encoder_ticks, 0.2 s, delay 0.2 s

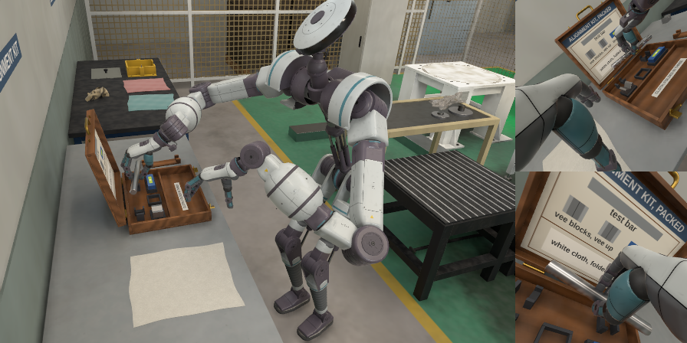R joints 70 60 -58 118 21 -81 76, 726 -333 123, 20 -10 -97, 90 -37 23, 18, tips 22 38 153, 28 77 154, 5 77 155. L joints 56 38 -37 132 42 -79 21, 596 46 176, 14 -10 -98, -76 63 -17, 119, tips 22 14 152, 30 -130 154, 6 -130 154. Torso joints 479. Base. Camera 1147 1071 950, -51 -70 -49, -82 57 4
2849,2733,1387,3393,2286,1126,2916,18,22,38,153,28,77,154,5,77,155,2686,2481,1630,3549,2531,1150,2286,119,22,14,152,30,-130,154,6,-130,154,479,0,0,2048

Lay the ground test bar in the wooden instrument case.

2826,2714,1360,3356,2237,1236,2895,4,24,70,140,29,54,146,6,65,149,2685,2482,1631,3551,2531,1151,2286,119,22,14,152,30,-130,154,6,-130,154,479,0,0,2048
